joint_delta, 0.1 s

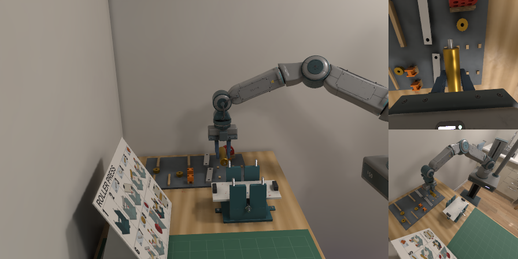R joints 45 64 40 60 142 -69 88, 660 -297 88, 0 1 -100, -99 11 0, 31. Torso joints 520. Base. Camera 941 1141 753, -11 -93 -35, -99 13 -4

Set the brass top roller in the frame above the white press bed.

R500451520521514466517489
